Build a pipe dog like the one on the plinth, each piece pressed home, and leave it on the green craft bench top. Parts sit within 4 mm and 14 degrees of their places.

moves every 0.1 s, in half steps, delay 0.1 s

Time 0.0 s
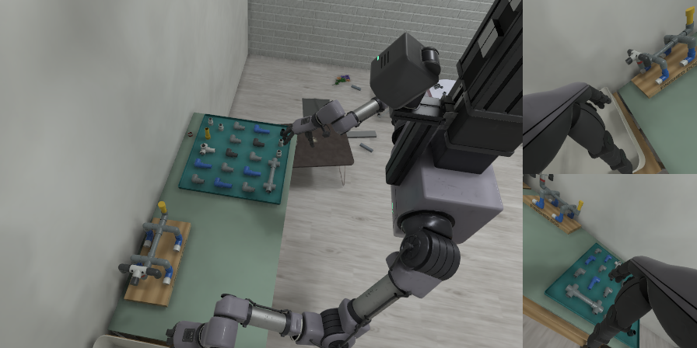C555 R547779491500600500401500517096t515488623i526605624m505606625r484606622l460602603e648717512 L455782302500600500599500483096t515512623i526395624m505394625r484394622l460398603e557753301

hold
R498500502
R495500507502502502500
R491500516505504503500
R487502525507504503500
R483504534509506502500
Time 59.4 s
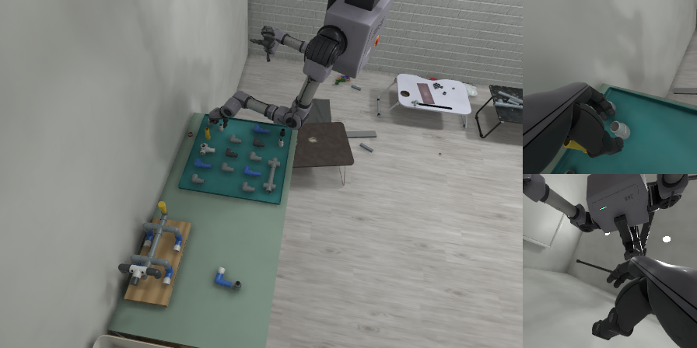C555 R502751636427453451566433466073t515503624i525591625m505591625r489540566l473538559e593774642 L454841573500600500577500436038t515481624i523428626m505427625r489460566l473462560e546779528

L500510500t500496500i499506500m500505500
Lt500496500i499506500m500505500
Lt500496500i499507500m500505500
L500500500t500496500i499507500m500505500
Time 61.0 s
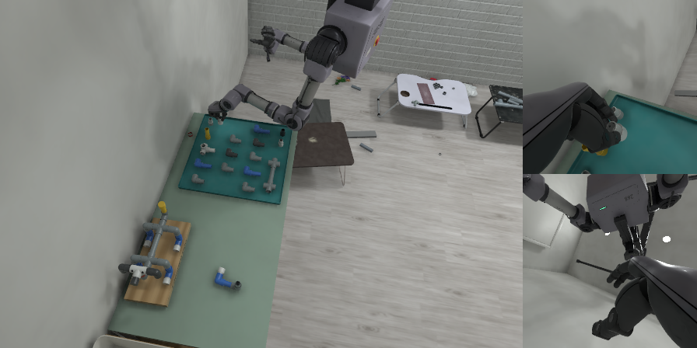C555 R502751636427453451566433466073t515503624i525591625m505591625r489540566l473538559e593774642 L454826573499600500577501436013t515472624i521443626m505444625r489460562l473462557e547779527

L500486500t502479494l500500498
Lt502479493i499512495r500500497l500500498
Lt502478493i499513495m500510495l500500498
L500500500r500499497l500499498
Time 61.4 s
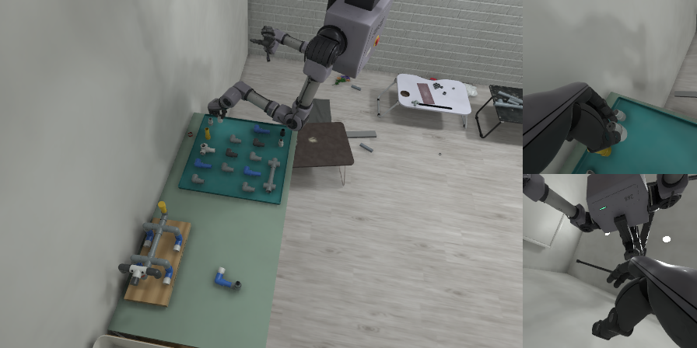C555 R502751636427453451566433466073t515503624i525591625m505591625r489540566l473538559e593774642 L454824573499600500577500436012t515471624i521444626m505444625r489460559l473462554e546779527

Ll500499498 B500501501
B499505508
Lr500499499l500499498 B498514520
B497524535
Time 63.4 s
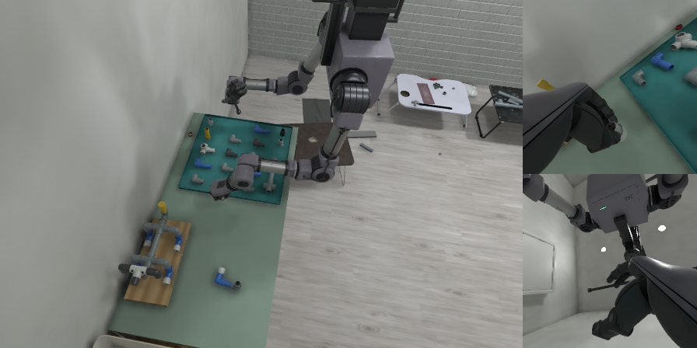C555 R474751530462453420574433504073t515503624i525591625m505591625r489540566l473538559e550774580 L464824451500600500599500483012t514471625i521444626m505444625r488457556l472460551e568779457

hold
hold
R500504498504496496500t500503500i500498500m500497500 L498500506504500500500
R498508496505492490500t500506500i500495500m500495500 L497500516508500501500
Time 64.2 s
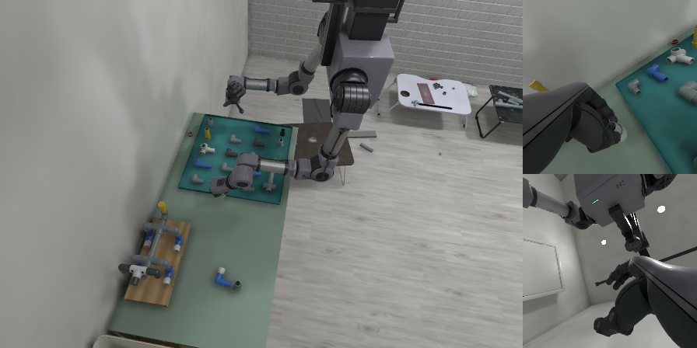C555 R474756528466472410556417504059t515510624i524584625m505584625r489540566l473538559e551775581 L463824460499599516599504483012t514471625i521444626m505444625r488457556l472460551e567779459

R490532495521474451500t500501500i500499500m500499500 L488490565536500504500
R492532497521476447500t500502500i500498500m500498500 L490488563536500502500
R492530501519478447500t500499500i500499500m500499500 L492484563536500502500
R490530503516480445500 L492480563536500502500
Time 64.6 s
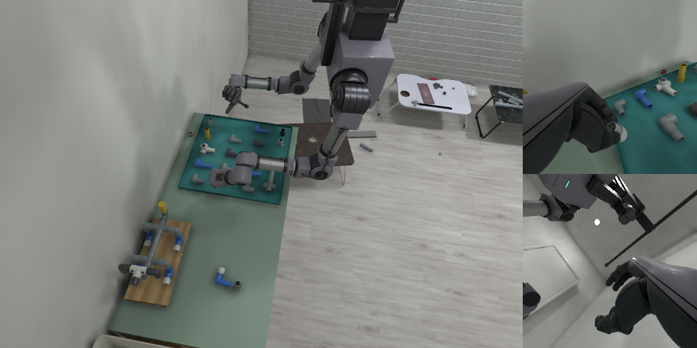C555 R472763526475494403525403499055t515512624i524582625m505582625r489540566l473538559e552775582 L461822474497592538598509485012t514471625i521444626m505444625r488457556l472460551e566779460

R488528505514482443500 L492476561536500502500
R488528505512484441500 L492474561536500500500
R488526507510486441500 L494472557536500500500
R487526511508488441500 L494470555536500500500
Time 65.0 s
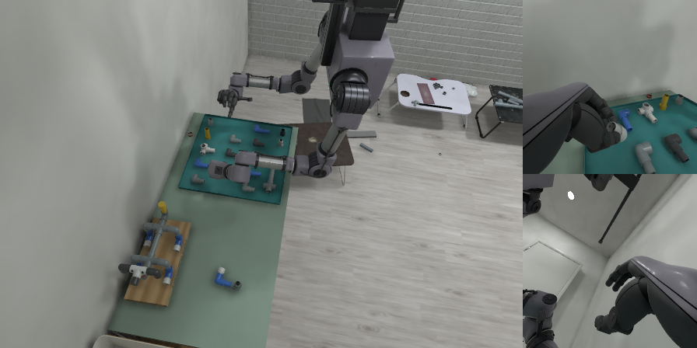C555 R470770527490512401484402490055t515512624i524582625m505581625r489540566l473538559e554776584 L459816488496579561598514488012t514471625i521444626m505444625r488457556l472460551e565779462

R483524513506492439500 L495466552536500500500
R481522515504494440500 L495464552536500500500
R479520517502498438500 L495462548536500500500
R477520520500500438500 L495460546536500500500
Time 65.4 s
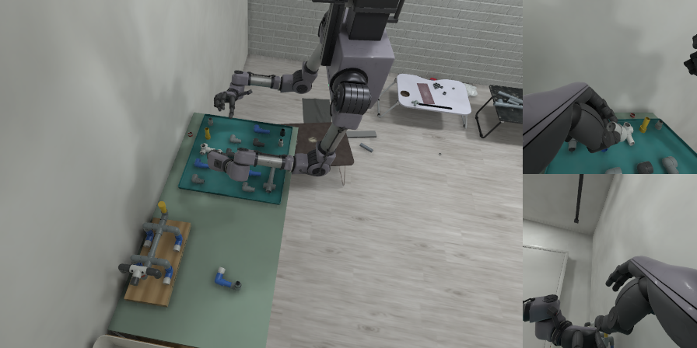C555 R467775530504517402444419484055t515512624i524582625m505581625r489540566l473538559e556776585 L458808500496560580598516492012t514471625i521444626m505444625r488457556l472460551e565779464

R477518524496502440500 L495456542536500500500
R476516526494506440500 L497454542536500498500
R474514528492508440500 L497454538536500498500
R474512528488510443500 L496452536536500498500
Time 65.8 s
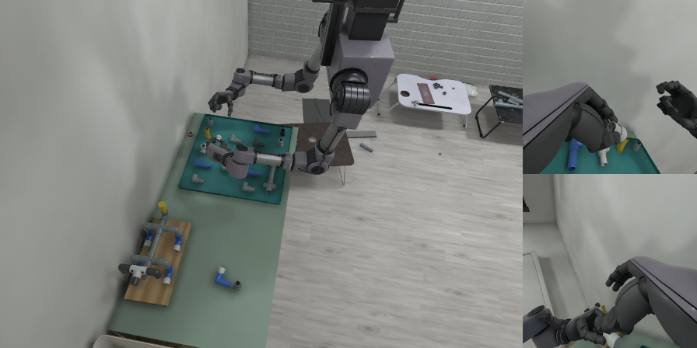C555 R462779535508512401413451487055t515512624i524582625m505581625r489540566l473538559e558777587 L457797510497537593599517497012t514471625i521444626m505444625r488457556l472460551e564779467

R475510520489512451500 L496452530534502498500t504478493i499514494
R478506507489510461500 L498452528534502498500
R486504493492508474500 L497456522532502496500
R493502482495506486500 L499464518526500496500
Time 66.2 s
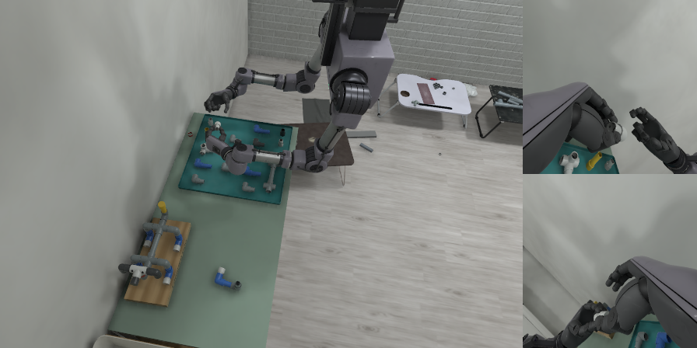C555 R456780538503501400401484497055t515512624i524582625m505581625r489540566l473538559e560777586 L456785517498510599599515500012t515472625i521444626m505445625r488457556l472460551e562779469

R497500480 L499472512520500499500
R499500486 L501484508512500499500
R499500492 L498492502
L500498500502500500500
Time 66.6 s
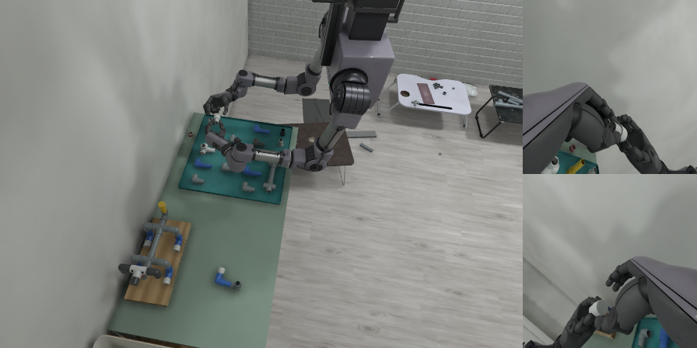C555 R456780535501500400401486499055t515512624i524582625m505581625r489540566l473538559e561778583 L456780519498500600599514502012t515472625i521444626m505445625r488457556l472460551e562779470

L500500500
hold
hold
hold
R500500496t500503500i500497500m500497500
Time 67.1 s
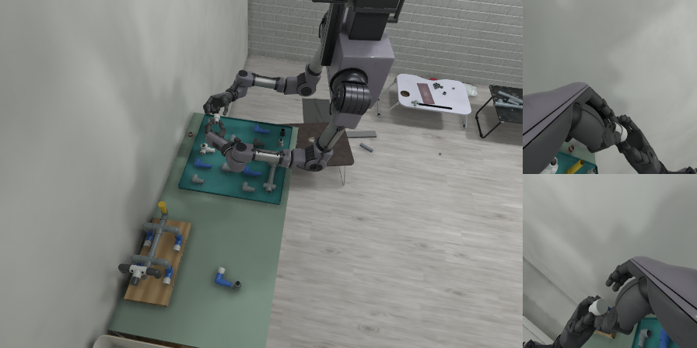C555 R456780535501500400401486499055t515512624i524582625m505581625r489540566l473538559e561778582 L456780519498500600599514502012t515472625i521444626m505445625r488457556l472460551e562779470

R501500492498500500500t500505500i500495500m500495500
R503502486496502500500m500495500
R503504480494502500500t500505500i500495500m500495500
R502504476494502500500t500504500i500495500m500495500
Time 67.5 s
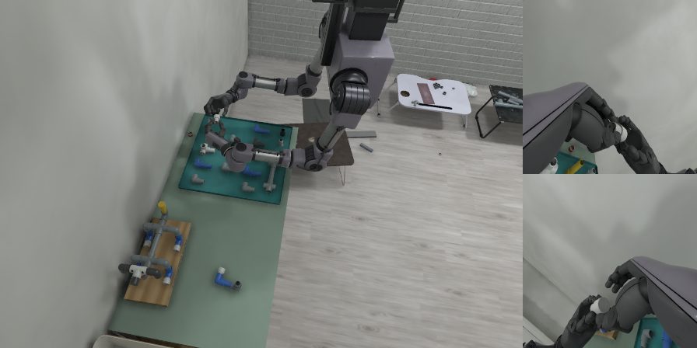C555 R456781532500498400401486500045t515516624i523577625m505576625r489540566l473538559e561778580 L456780519498500600599514502012t515472625i521444626m505445625r488457556l472460551e562779470

R503504478494502500500t500504500i500495500m500495500
R503502484t500504500i500495500m500495500 Lt502477493i499515494m500507497
R501502490t500504500i500495500m500495500
Rt500504500i500495500m500495500
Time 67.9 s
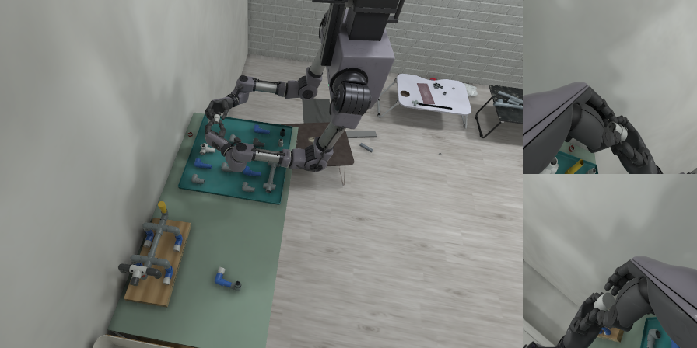C555 R457781529499495400401486501034t515521624i523571625m505570625r489540566l473538559e562778576 L456780519498500600599514502012t514472625i521444626m505444626r488457556l472460551e562779470

R500500500498500500500t500504500i500495500m500495500
Rt500504500i500495500m500495500
Rt500504500i500495500m500495500
Rt500504500i500495500m500495500
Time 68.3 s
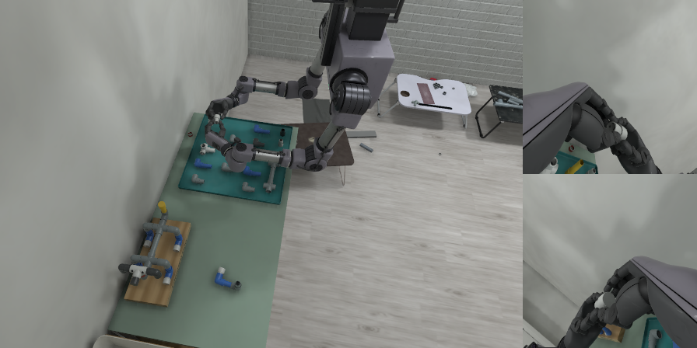C555 R457781529499494400401486502025t515525624i522565625m505565625r489540566l473538559e562778577 L456780519498500600599514502012t514472625i521444626m505444626r488457556l472460551e562779470

Rt500501500i500499500m500499500
Rt501508498i500496498m500497498r500500499
Rt501516496i499493498m500494497r500500497l500500498
Rt502521494i499490497m500491496
Rt502519494r500500497l500500497
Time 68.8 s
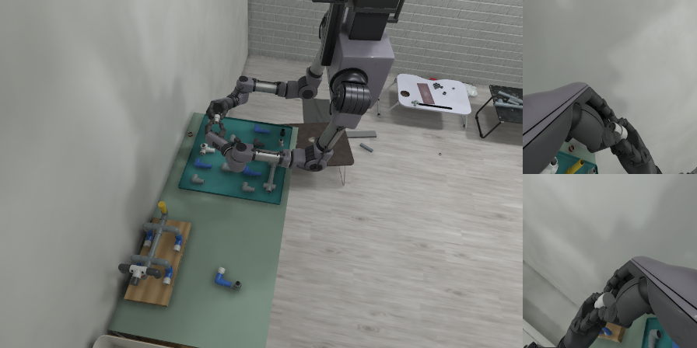C555 R457781529499494400401486502022t515527624i522564625m505563625r489540565l473538559e562778577 L456780519498500600599514502012t514471625i521444626m505444626r488457556l472460551e562779470

Rt502520494i499489497m500489496r500500497
Rt502519494l500500498
Rr500500497l500500498
hold
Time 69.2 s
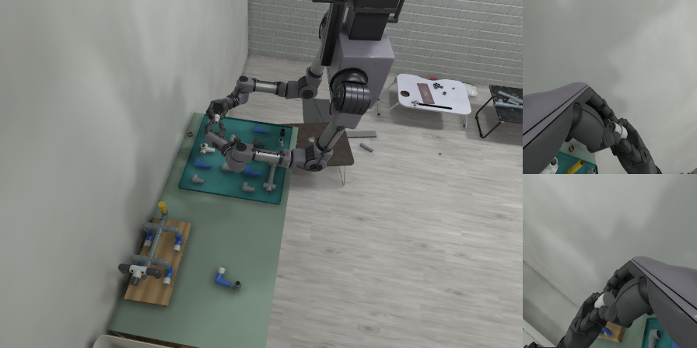C555 R457781529499494400401486502020t515528624i522563625m505563625r489540561l473538556e562778577 L456780519498500600599514502012t514472625i521444626m505444626r488457556l472460551e562779470

Rm500490496r500501497l500501498 Lt503483495i499511495m500506497
Lt501494499i500504499m500502499
Rr500501498l500501498 L500500502t500501500i500499500m500499500
hold
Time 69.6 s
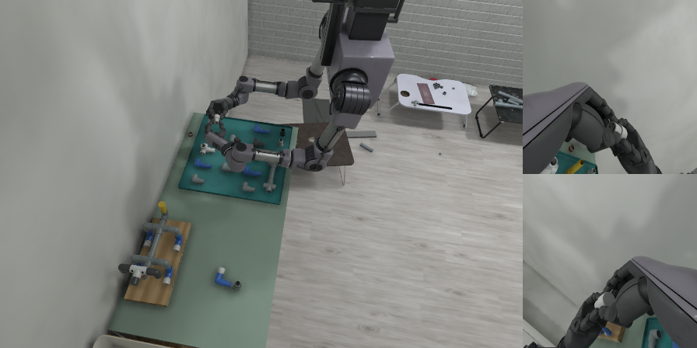C555 R457781529499494400401486502020t515528624i522563626m505563625r488541557l473539553e562778577 L456780519498500600599514502015t514473625i521443626m505443626r488457556l472460551e562779470

Rr500501499l500501498 L500500500i500499500m500499500
L500500496t500501500m500499500
R500500498 L499500492t500502500i500497500m500497500
Rr500501499l500501499 L499504484498500498500t500505499i501492499m500491499r500501503l500501502
L498512474496500496500t501507499i501488499m500488499r500502506l500501504
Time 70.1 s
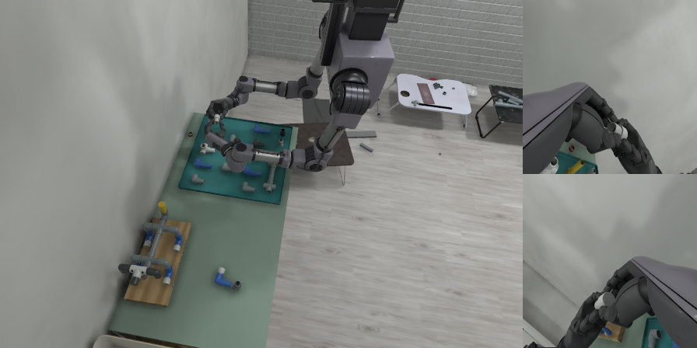C555 R457781528499494400401486502020t515528624i522563626m505563625r488542557l472540551e562778576 L456780518498500600599514502018t514475625i521442626m505442626r488457556l472460551e562779469

L494530464489500493500t501508500i501487500m500487500r500503507l500501504
L487550459481498485500t501509500i501488500m500488500r500501506l500501505
L483574457470494478500t500510500i501489500m500489500r500500505l500501504
L481592455462492472500t500511500i501489500m500489500l500501504
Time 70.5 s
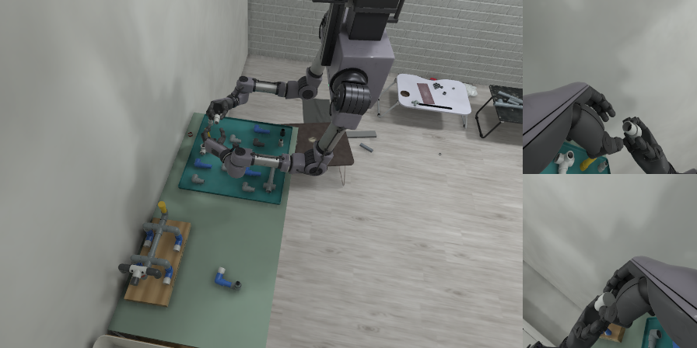C555 R457781528499494400401486502020t515528624i522563626m505563625r488543556l472540550e562778576 L454789510498511599600506502043t515484624i523426626m505426625r489460563l473461556e561778464

L481604451456490467500t500509500i501491500m500491500r500500502
L482604447454486465500t500505500
L486600441451482463500t500501500i500497500
L492590436450480465500t500498500
